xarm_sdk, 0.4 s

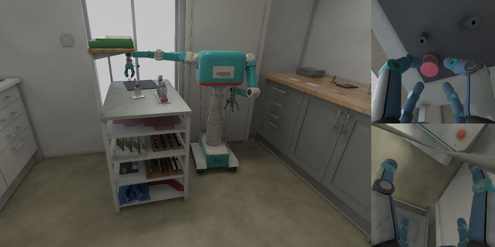R 131 -214 579, -1 0 -100, 98 -21 -1, 126, tips 0 -73 123, 72 0 123, 0 72 123, -72 0 123. L 244 856 919, 2 7 -100, -77 -64 -6, 48, tips 0 30 123, 30 0 123, 0 -30 123, -31 0 123. Base. Camera -1876 575 1356, 90 -13 -42, -13 -99 2
right.set_servo_cartesian([130.7, -214.3, 579.5, -179.6, 0.2, 77.9])
right.set_gripper_position(850)
right.move_thumb(0.0, -72.6, 123.2)
right.move_index(72.4, 0.0, 123.3)
right.move_middle(0.0, 72.4, 123.3)
right.move_ring(-72.4, 0.0, 123.3)
left.set_servo_cartesian([243.6, 856.3, 919.3, -176.7, 2.5, -50.0])
left.set_gripper_position(320)
left.move_thumb(0.0, 30.5, 123.2)
left.move_index(30.4, 0.0, 123.2)
left.move_middle(0.0, -30.5, 123.4)
left.move_ring(-30.9, 0.0, 122.8)
base.move(0.0, 0.0, 0.0)

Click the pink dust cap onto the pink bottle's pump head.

left.set_servo_cartesian([251.3, 861.4, 916.8, -176.4, 2.1, -48.9])
left.set_gripper_position(318)
left.move_thumb(0.0, 30.7, 123.2)
left.move_index(30.0, 0.0, 123.3)
left.move_middle(0.0, -30.4, 123.5)
left.move_ring(-31.0, 0.0, 122.8)
